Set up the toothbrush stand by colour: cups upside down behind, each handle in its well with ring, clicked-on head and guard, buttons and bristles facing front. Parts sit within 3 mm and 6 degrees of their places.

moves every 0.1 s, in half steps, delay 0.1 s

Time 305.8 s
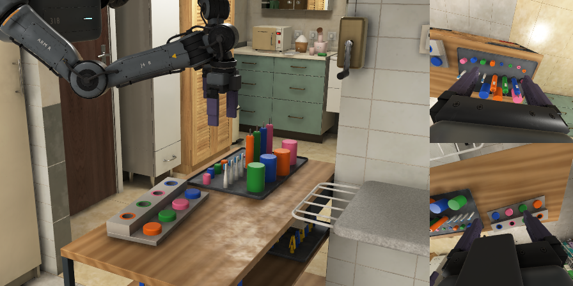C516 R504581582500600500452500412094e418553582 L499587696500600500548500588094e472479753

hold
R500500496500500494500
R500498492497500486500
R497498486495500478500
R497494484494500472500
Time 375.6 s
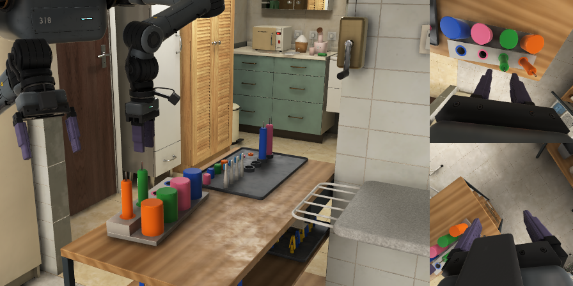C516 R414580506524589463420497440094e342578576 L453597584500600500462500408040e495499637

L559490581e549468576
L564506588501502502500e551492593
L564508588e542494593
L565506586500502500500
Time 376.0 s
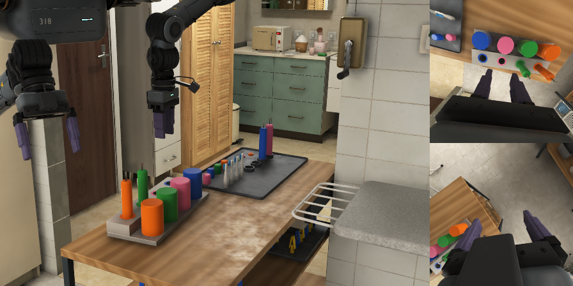C516 R414580506524589462420497440094e342578576 L467596602500600500461500408040e505494656

L563508586
L564510588502502499500e527510609
L565508586500504500500e517508611
L565508586
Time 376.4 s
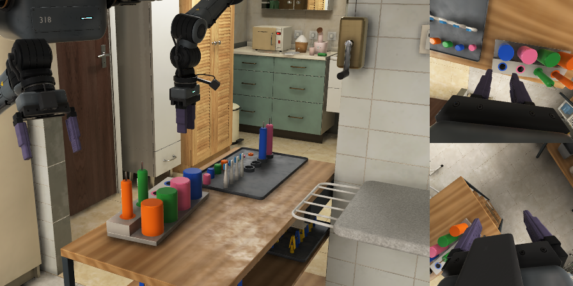C516 R414580506524589463420497440094e342578576 L481598621500600500459500409040e511495679

L563508586
L565506586502502499500
L566508587
L563508586500502500500e479500600
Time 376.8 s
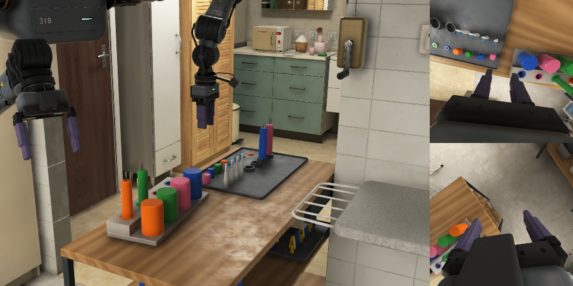C516 R414580506524589463420497440094e342578576 L495599640500600500457500410040e509495703

L563508586e474500598
L565506586499502498500
L564508588
L564508588502502499500
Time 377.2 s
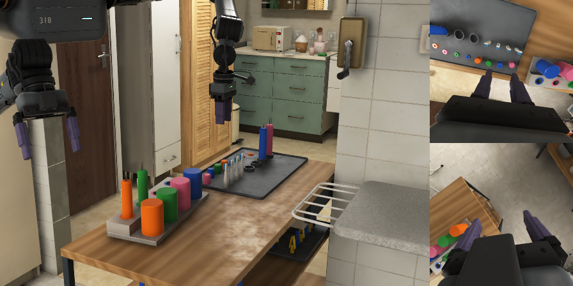C516 R414580506524589463420497440094e342578576 L509601659500600500456500410040e503497724

L565508586
L564506584500502500500
L565508586
L563508586500502500500
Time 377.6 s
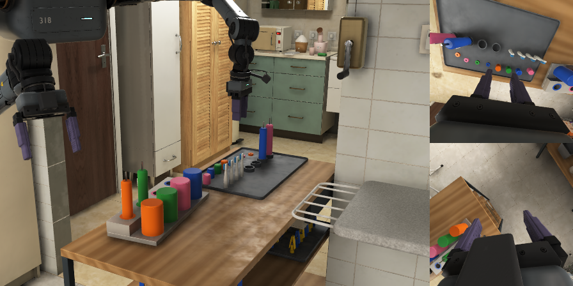C516 R414580506524589463420497440094e342578576 L524603678499600500455500411040e495499736

L563508586
L564508588500502500500
L566506587501502497500
L565506586501502497500
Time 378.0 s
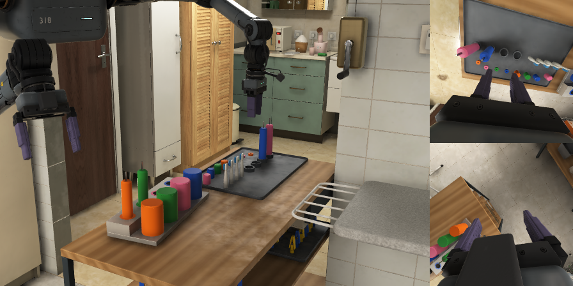C516 R414580506524589463420497440094e342578576 L538604698500600500454500411040e491500741

L562508582500502500500
L552510567500502500500
L538514548
L520516529
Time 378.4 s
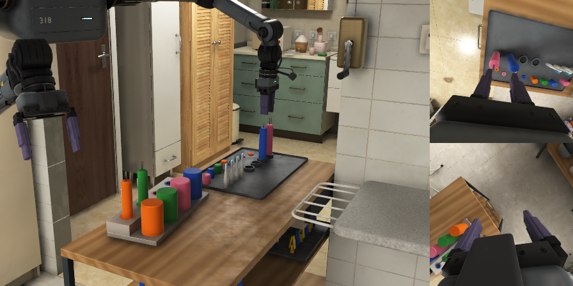C516 R414580506524589462420497440094e342578576 L549607713499600500452500412040e492500740

L511516515
hold
L501504502
hold
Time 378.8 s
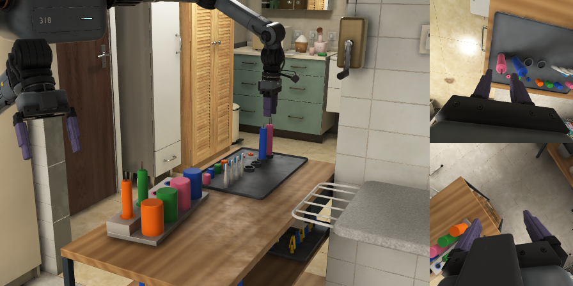C516 R414580506524589462420497440094e342578576 L551609714500600500452500412040e493500739

hold
L499516498
L501536497
L501552497
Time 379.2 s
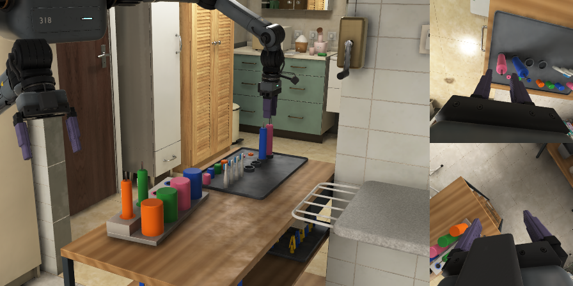C516 R414580506524589462420497440094e342578576 L550613714500600500452500412040e494501737

L500558500
L498550501
L500536500
L500522500
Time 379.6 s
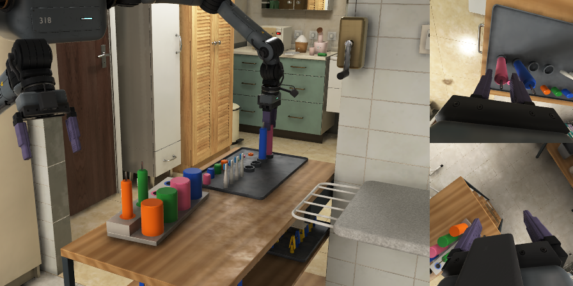C516 R414580506524589462420497440094e342578576 L550623714499600500452500412040e497504732

L500514500
hold
L500502500
hold
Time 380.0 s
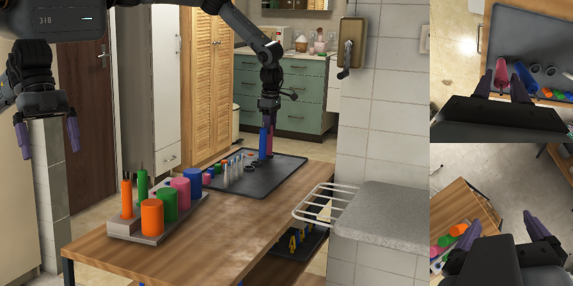C516 R414580506524589462420497440094e342578576 L550625714500600500452500412040e498505731

hold
L500500500500500500460
hold
hold
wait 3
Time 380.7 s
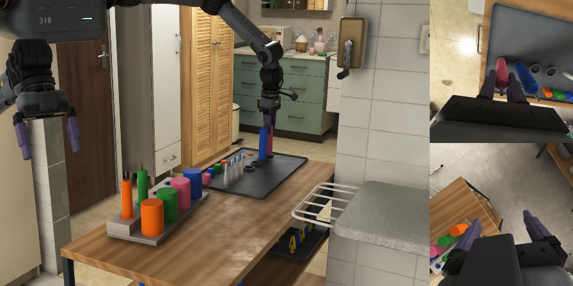C516 R414580506524589462420497440094e342578576 L550625714500600500452500412027e498505731

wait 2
L500472500
L496442501
L479422507500498500500
L455422509
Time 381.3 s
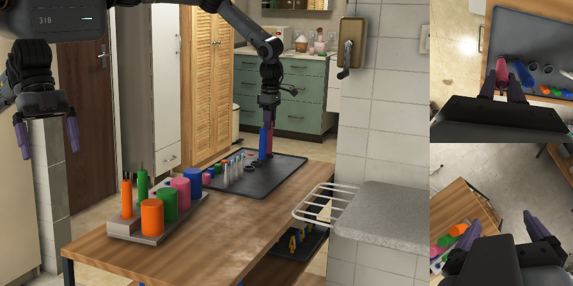C516 R414580506524589463420497440094e342578576 L550617715500600500453500412027e493501739

L427448497500498500500
L412478477
L411490450499498503500
L420490428499496503500
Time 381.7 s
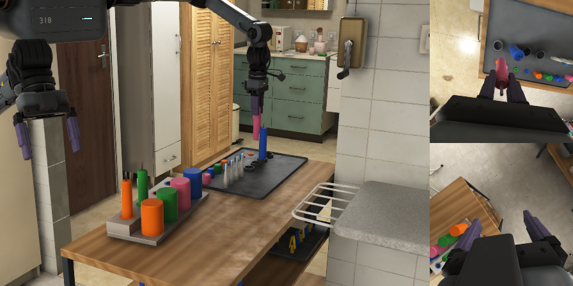C516 R414580506524589463420497440094e342578576 L533607712500600500454501411027e482500750

L429490416
L432492413500498500500
L435490410
L437488409500498500500
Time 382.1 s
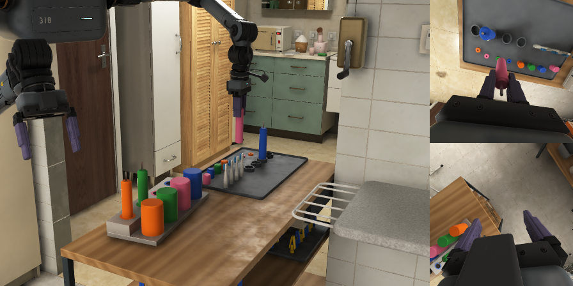C516 R414580506524589462420497440094e342578576 L519606696500600500456500410027e484499749

L439488409
L439490409501498502500
L441490408499496503500e552502436
L441490408e552496423
